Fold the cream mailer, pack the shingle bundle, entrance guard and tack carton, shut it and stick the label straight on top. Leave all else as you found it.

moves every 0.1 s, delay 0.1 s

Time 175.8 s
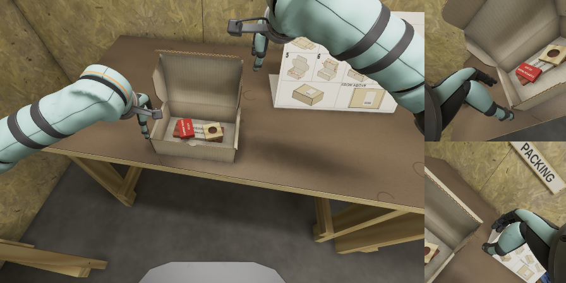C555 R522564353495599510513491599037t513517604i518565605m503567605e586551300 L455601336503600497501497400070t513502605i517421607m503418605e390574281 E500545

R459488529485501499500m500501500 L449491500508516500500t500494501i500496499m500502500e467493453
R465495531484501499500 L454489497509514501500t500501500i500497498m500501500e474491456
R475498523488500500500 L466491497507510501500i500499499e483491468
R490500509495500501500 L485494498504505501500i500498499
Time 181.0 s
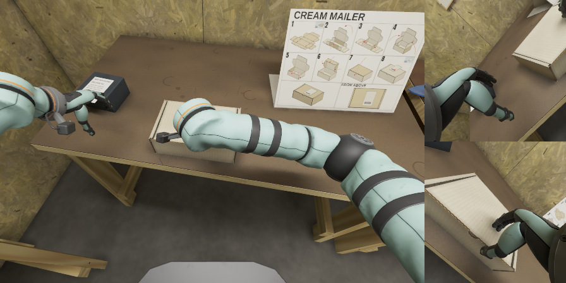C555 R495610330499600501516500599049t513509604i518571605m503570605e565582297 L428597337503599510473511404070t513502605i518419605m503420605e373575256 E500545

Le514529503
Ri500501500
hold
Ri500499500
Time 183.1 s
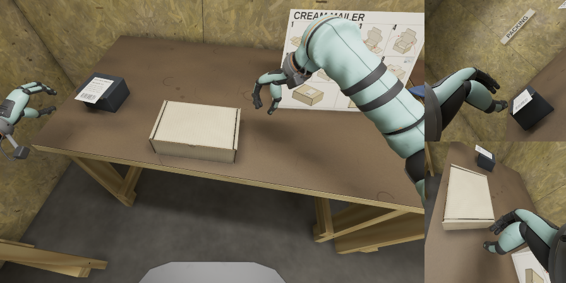C555 R534594343500597477439519577024t513521604i518557605m504558605e598575288 L393594351522564573482577438026t513480604i517441605m503442605e385602235 E500545

R501500499 L501498500t500496500i500502500m500501500
R501500499 L502498500t500501500i500500501m500499500
hold
hold
hold
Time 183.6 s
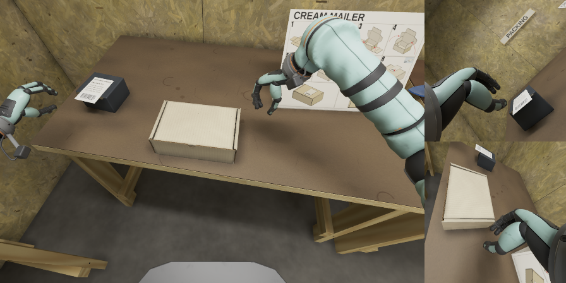C555 R534595343500597477439519577025t513520604i518559606m504558605e597575288 L393594351522564573482576438025t513479604i518442606m503442605e385602235 E500545

L501512505505500499500
L502525511510500498500
L504529513511499497500
L505528513510499497500
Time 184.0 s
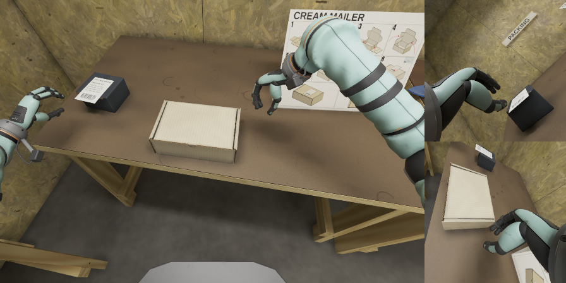C555 R534595343500597477439519577025t513520604i518559606m504558605e597575288 L394603356524555580485584447025t513480604i518442606m503442605e397611240 E500545

L505523514508500499500
L505518516505500499500
L505512517
L506507518501499500500t500498500i500504499m500502500
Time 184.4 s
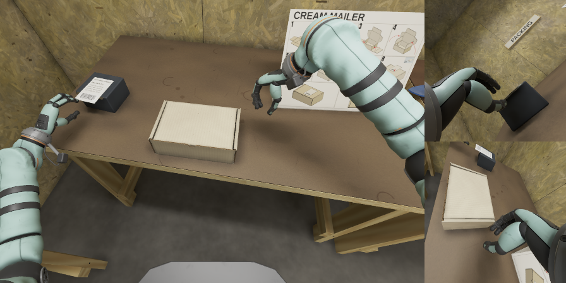C555 R534595343500597477439519577025t513520604i518559606m504558605e597575288 L396611362526547584487588455025t513480604i518442606m503442605e407615248 E500545

L506503519t500496500i500506499m500505500
L506500518i500506500
L504498510t500496500m500505500
L501498502t500497500i500504500m500505500
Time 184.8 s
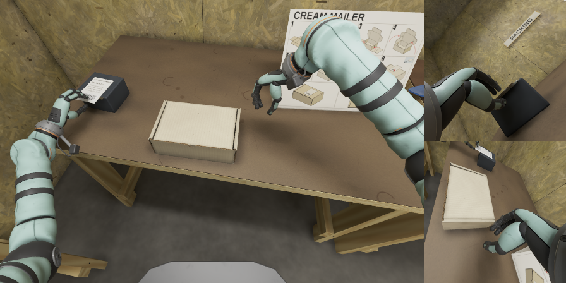C555 R534595343500597477439519577025t513520604i518559606m504558605e597575287 L399613370525547585487588455017t513476604i518447605m503446605e411614257 E500545

R500498499 Lt500497500i500505500m500505500
Lt500497500i500505500m500505500
Lt500496500i500505500m500505500
Lt500496500i500506500m500505500
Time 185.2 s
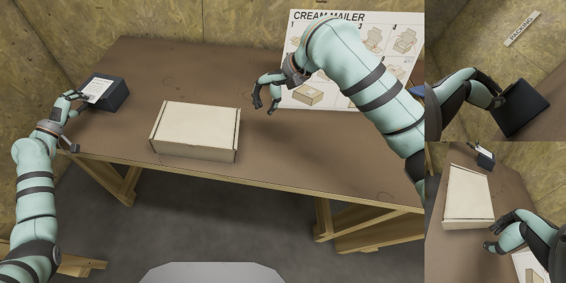C555 R534594343500597477439519577025t513520604i518559606m504558605e597575288 L398613371525547585487588455007t513472604i518453606m503453605e411614257 E500545

Lt500496500i500505500m500505500
Lt500496500i500500499m500500499
Lt500496500m500499499
Lt500496500
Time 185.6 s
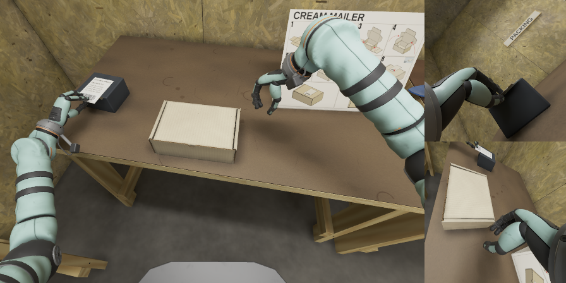C555 R534595343500597477439519577025t513520604i518559606m504558605e597575288 L398613371525547585487588455001t513469604i518455606m503455605e411614257 E500545

hold
Lt500496498i500505498m500502499
Lt501490496i499510497m500505498
R493500500 L498493493t501486494i499512496m501506498
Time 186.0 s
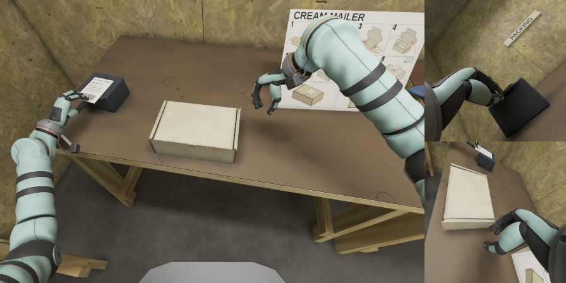C555 R534595343500597477439519577025t513520604i518559606m504558605e597575288 L398613371525547585487588455000t513467604i518454605m503454605e411614257 E500545

R477502503 L495482479t501485494
R464502504500500499500 L491473466i499511495
R460502504 L490468465i499510496m500505498
R468502504 L492465470
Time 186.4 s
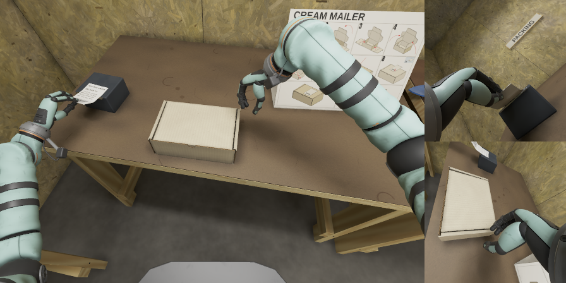C555 R521596345501597476439520577025t513520604i518559606m504558605e588575293 L395603359525547585487588455000t513465603i518457605m504455605e404614245 E500545

R485501502 L495462477
L501461484499501500500
L510463489495501500500
L524470494490502499500
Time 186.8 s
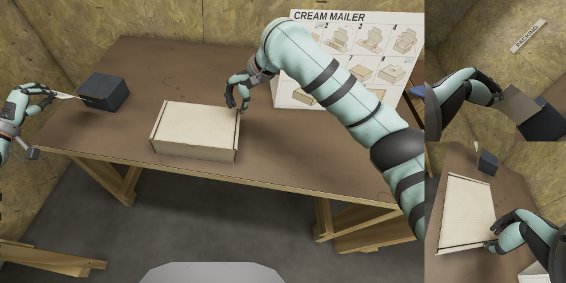C555 R517597346501597476439520577025t513520604i518559606m504558605e584575295 L394589352525549583487587453000t513465604i519457605m504456605e396610238 E500545

L540481497484503498500e471473502
L551490499481503498500e494492518
L557492500481502499500e508502529
L562491499482501499500e512502535
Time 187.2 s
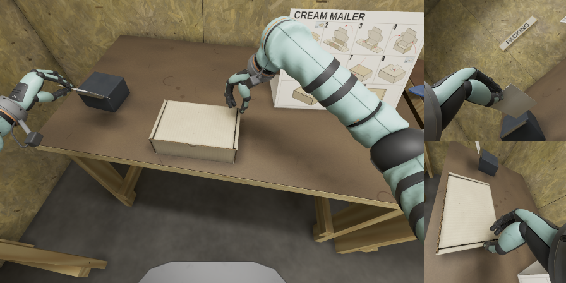C555 R517597346501597476439520577025t513520604i518559606m504558605e585575295 L416583351529570565485571431000t513465604i519457605m504456605e386601242 E500545

R501498499 L564491496485501499500e516503537
L564492493490501500500
L564493490495501501500
L564494488499500502500
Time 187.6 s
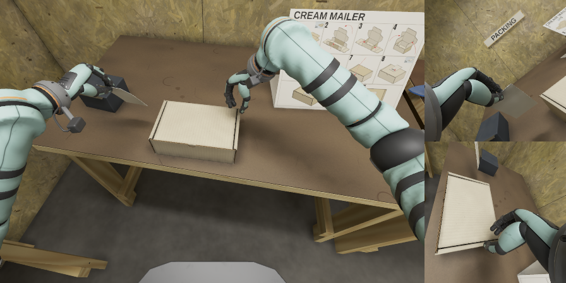C555 R517597346501597476439519577025t513520604i518559606m504558605e584575295 L441581348528579554484559421000t513465604i519457605m504456605e392603254 E500545

L564496484505500503500t502487495m500505497
L563498481510499504500
L563503480515498505500
L561509481521497505500
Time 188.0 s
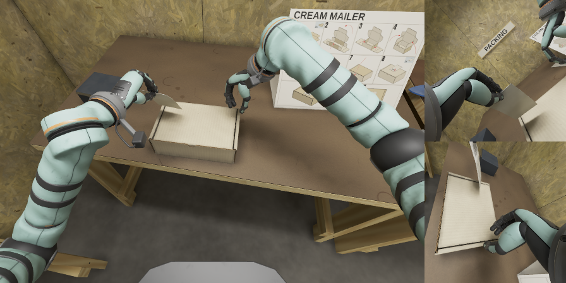C555 R517597346501597476439519577025t513520604i518559606m504558605e584575295 L472581340522573565482568429000t513465604i519457605m504456604e415614260 E500545

L558517489526496506500
L553521497527496507500e532516476
L533514499518499505500
L510505499
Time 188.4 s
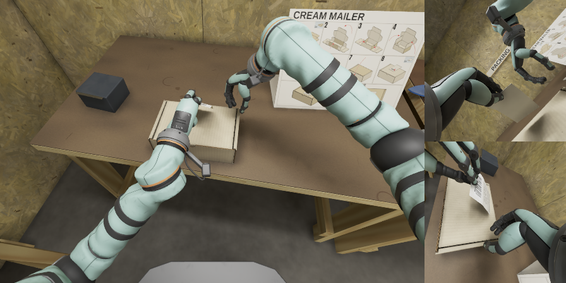C555 R517597346501597476439519577025t513520604i518559606m504558605e584575295 L492587338514549586479586454000t513465604i519457605m504456604e428621251 E500545

L499500500
hold
hold
hold
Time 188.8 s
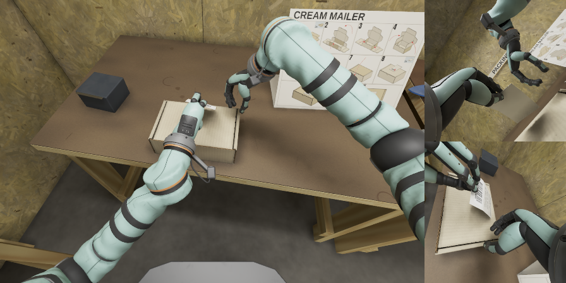C555 R517597346501597476439519577025t513520604i518559606m504558605e584575295 L493587338514547587479587456000t513465604i519457605m504456604e429621250 E500545

L499499500
R500498499 L498499500
L498498499
hold
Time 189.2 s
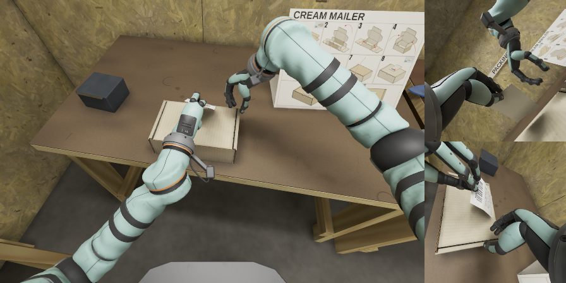C555 R517597346501597476439519577025t513520604i518559606m504558605e584575295 L493587338514547587479587456000t513465604i519457605m504456604e429621250 E500545

hold
L500501499500497496500e504501499
L500503499499495491500e507502497
L500504499499495490500t503487495e507502497
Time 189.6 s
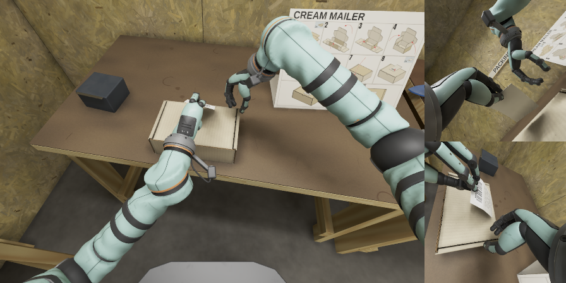C555 R517597346501597476439519577025t513520604i518559606m504558605e584575295 L493588338514547587484588455000t513465604i519457605m504456604e429621250 E500545

L500503499499495491500e506501499
L500501499499496494500
hold
hold
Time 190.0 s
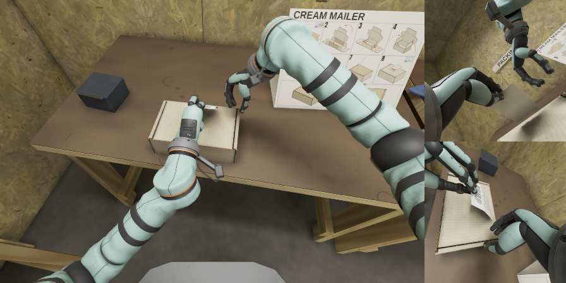C555 R517596346501597476439519577025t513520604i518559606m504558605e584575295 L493590338514547587497588453000t514465604i519457605m504456604e432622249 E500545

hold
L499504498e494499502
L499510498e491499501
L499512497e493500497
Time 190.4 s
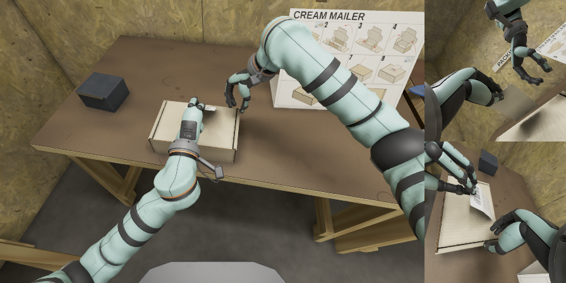C555 R517596346501597476439519577025t513520604i518559606m504558605e584575295 L493592338513547587497588453000t514465604i519457605m504456604e431622248 E500545

L500512494
L499511493501500500500
R497499499 L499510492502500500500
R482503499 L499510492
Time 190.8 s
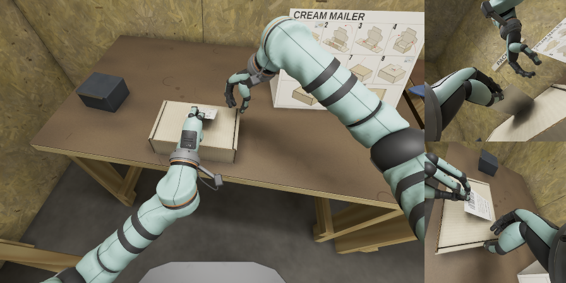C555 R517597346501597476439519577025t513520604i518559606m504558605e584575295 L492597336513546588497589454000t514465604i519457605m504456604e429622246 E500545

R467508500e473507506 L498511493501500499500
R464511500501499500500e469509505 L498511493502500499500
R468513499 L498511493
R477515497 L499511494501500500500
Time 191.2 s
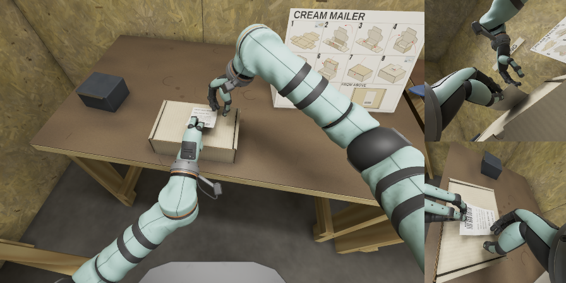C555 R502602346502597477438519576025t513520604i518559606m504558605e572578297 L492603333514544589497590456000t514465604i519457605m504456604e428623240 E500545

R486517497 L500512495501500500500
R494516498 L501511495501501500500
R499513499 L500508496t502490496i498507497m500503498
R500507499 L500501497501500500500t501497499i499503499m500501500
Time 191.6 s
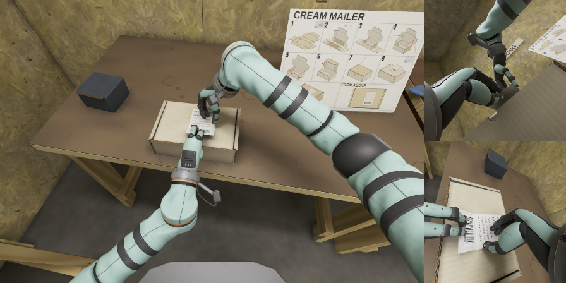C555 R498608346501597477438519576025t513520604i518558606m504557604e569581296 L492608331514543589497590457000t514465604i519457605m504456604e426623238 E500545

Rm500502501 L500495498t500501500i500499500m500499500
L500492499t500501500i501499500m500499500
Rm500504502 L499491498t500501500i501498500m500498500
R502504498 Lt500501499i501497500m500497500
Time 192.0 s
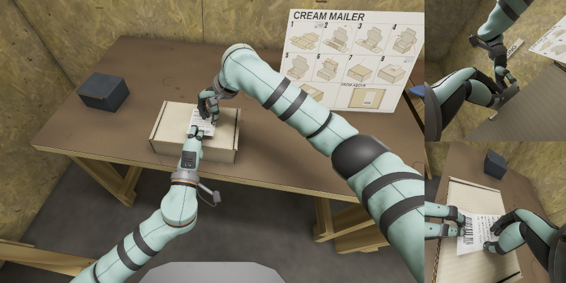C555 R498609347501597478438518577023t513520604i518556605m504555604e569582296 L492606331514542590497591458001t514469605i519456605m504455604e426623238 E500545

Ri500503501m500505503 Lt500504499i500492500m500494500
Rm499506503 Lt499504499m500494500
Ri500504501 Lt499504499i499494500m500495501
Rm499507504 L500497498t498503499
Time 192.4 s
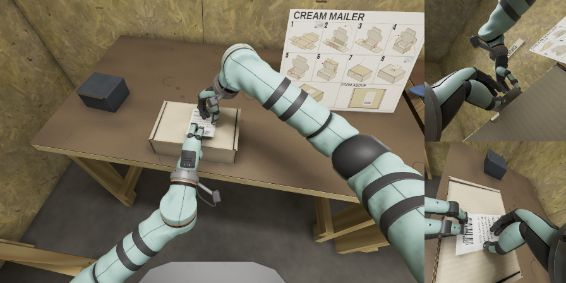C555 R498609347501598478438518577023t513520604i518557605m503556604e569582296 L492606331514542590497591458014t514475604i519449605m503449605e426623238 E500545

L500496494
Ri500504501m500508504 L499496489
L498496486t499498500
Ri500504501m500509504 L499497488t500497501
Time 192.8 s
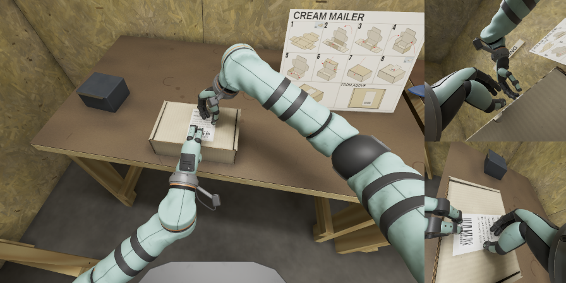C555 R498609347501598478438518577024t513520604i518557605m503556604e569582297 L491605328514542590497591458017t512477604i518447605m503448605e426624236 E500545

Ri500504500 L499497489e496500494
Rm499510503 L499497488e496500494
Ri500504500 L499497488e497500492
R501503499499501499500m499511504 L497497489t500503500i500497500m500497500e497499492
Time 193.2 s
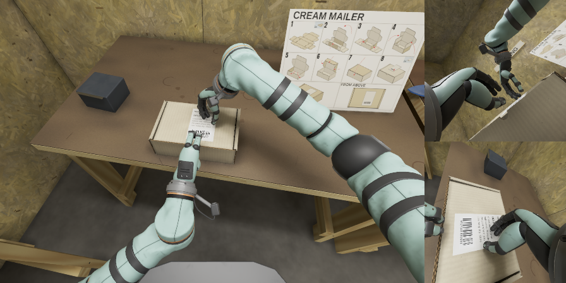C555 R498609347501598478438518577024t513520604i518558605m504556604e569582297 L491604323514542590497591458014t512474605i518447605m503448605e424624233 E500545

R501497498500504499500 L491492493t500508500i500492500m500492500e492498494
R499491498503509499500m500511504 L483488497e487497497
R496491498507518499500i500499500 L478488500499500500500e482495498
R495495496510525498500i500497500m500500499 L474488502498501501500e478493500
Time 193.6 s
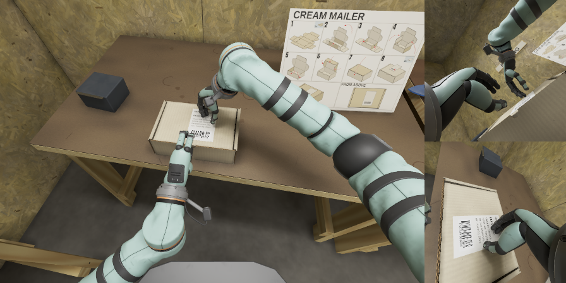C555 R498607346500598481447516583030t513520604i518561605m503565608e570581296 L485601320515543589497590457028t512481605i518440605m503441605e420623229 E500545

R494497494511527498500m500493498 L468489505496503502500m500499500e470489503
R493499494511526498500m500492498 L462491509494504502500e460484508
R494502496510522498500m500495498 L456493514491505503500e450475513
R496505497507516499500 L452495517489506504500e443463516
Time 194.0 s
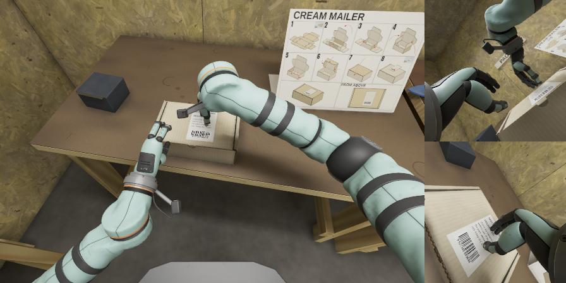C555 R495607345499600498484502599026t513520604i518558605m503560606e567583296 L470598324518550585492587451030t512482605i518439605m503439605e406618231 E500545

R499508498503509499500m500499499 L451496518489507504500e440451515
R501509499t500496501i500504500m500504500 L455495517489507504500
R501505499t500491501i500509500m500509500 L473496510
R502503498t500485500i500517500m500513500 L492498503498500501500
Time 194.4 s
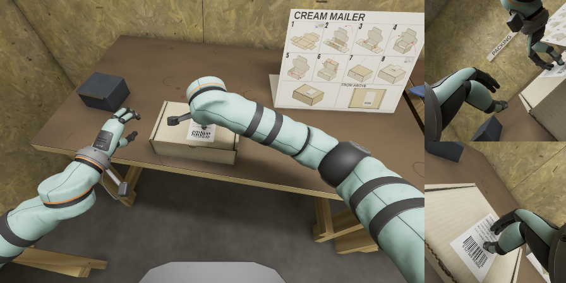C555 R495610345500600503496497600030t513519604i518560605m503562605e564585295 L450597332523564573481577439030t512482605i518439605m503439605e380595237 E500545

R502504499t500478499i500524499m500518500 L500499500
Rt500472498i500529497m501524499
R501505500t500475496i500525496m501525498 L501500500500500500500
R501505500t500486498i500509499m501524498
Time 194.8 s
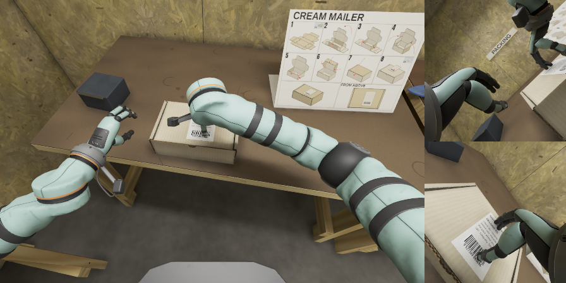C555 R494610345500600503496497600075t513494604i518587604m504577604e564586295 L449597332522564573481576438030t512482605i518439605m503439605e379595238 E500545

Rt500501501i500496502m500519498
Rt500507503i500492503
Ri500493502m500502500
Rt500513504i500493503m500494503 L501498499
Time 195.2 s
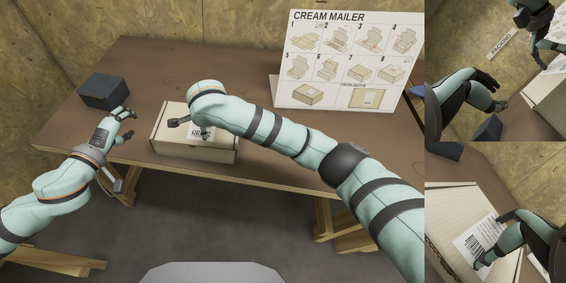C555 R494611345500600503496497600081t513487602i518590604m504598602e564586295 L450597332522565573481576438030t512482605i518439605m503439605e379595238 E500545

Rt500521504i500488503m500487503
Rt500528504i500483504m500484504
Rt500525503i500485503
L502499500
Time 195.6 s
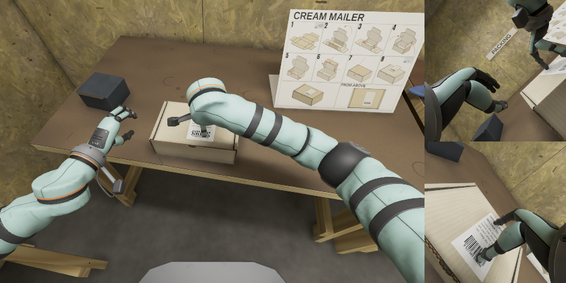C555 R494610345500600503496497600070t512500606i517577607m504589605e564586295 L450597332522564573481577438030t512482605i518439605m503439605e379595238 E500545

Rt501517500i500496500m500493501
Ri500498500
hold
Rt501510500
R505500499t501506500i500503499
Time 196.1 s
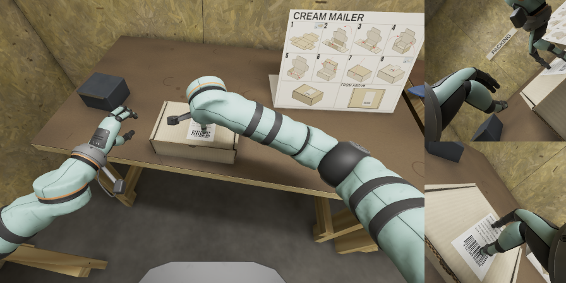C555 R494610345500600502495498600054t512510607i517570608m504584606e563585296 L450597332522564573481576438030t512482605i518439605m503439605e379595238 E500545

R510486497t500495500i500510499m500501500
R523475494t500481497i500518496m500506499
R538474488t500476496i501519496m500508499
R549477484
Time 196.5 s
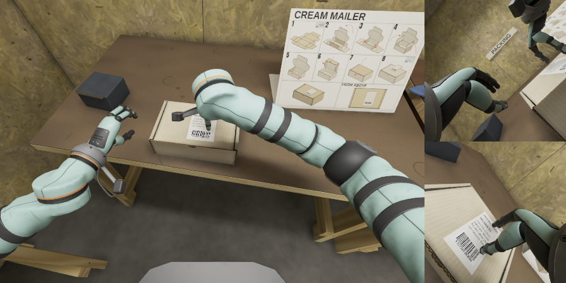C555 R502603343500600502495498600067t513502606i517579607m504586606e572585293 L450597331522565573481576438030t512482605i518439605m503439605e380595237 E500545

R552479484t500491498 L502498498
R552480486
R551480486
R539485488
